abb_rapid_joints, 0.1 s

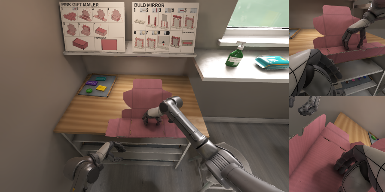R joints 29 13 -31 87 52 -75 -43, 595 -28 778, 0 0 -100, 14 99 0, 53, tips 13 17 133, 25 87 135, 6 86 135, -11 87 131. L joints -25 8 -16 129 29 -56 16, 387 135 795, 4 -61 -79, -100 2 -7, 24, tips 15 -31 134, 25 -71 135, 7 -71 136, -12 -72 132. Torso joints 790. Base. Head 2 45. Camera 133 4 1491, 71 3 -70, 4 -100 0
T_ROB_R: MoveAbsJ [29.0,13.3,-31.3,86.8,52.3,-75.2,-43.5], vmax, fine, tool0;
T_ROB_R: g_MoveTo 53.3;
T_ROB_R: Set_thumb [13.1,16.9,133.4];
T_ROB_R: Set_index [25.0,87.1,135.0];
T_ROB_R: Set_middle [6.3,85.9,134.8];
T_ROB_R: Set_ring [-11.3,87.3,131.3];
T_ROB_L: MoveAbsJ [-24.9,8.3,-15.6,129.1,28.7,-56.1,16.3], vmax, fine, tool0;
T_ROB_L: g_MoveTo 23.7;
T_ROB_L: Set_thumb [15.3,-30.7,134.3];
T_ROB_L: Set_index [25.2,-70.7,135.4];
T_ROB_L: Set_middle [6.9,-70.6,135.6];
T_ROB_L: Set_ring [-11.8,-71.8,131.6];
Set_torso [789.6];
Set_base [0.0,0.0,0.0];
Set_head [2.3,44.7];

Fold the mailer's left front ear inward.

T_ROB_R: MoveAbsJ [28.7,13.3,-31.4,85.8,52.4,-74.5,-44.3], vmax, fine, tool0;
T_ROB_R: g_MoveTo 53.6;
T_ROB_R: Set_thumb [13.1,16.1,133.8];
T_ROB_R: Set_index [25.0,85.3,135.3];
T_ROB_R: Set_middle [6.3,85.9,134.9];
T_ROB_R: Set_ring [-11.4,87.8,131.2];
T_ROB_L: MoveAbsJ [-23.9,17.7,-14.6,122.5,53.0,-39.8,7.0], vmax, fine, tool0;
T_ROB_L: g_MoveTo 23.8;
T_ROB_L: Set_thumb [14.9,-30.1,133.9];
T_ROB_L: Set_index [25.3,-70.6,135.4];
T_ROB_L: Set_ring [-10.9,-72.2,131.8];
Set_base [-0.1,0.0,0.0];
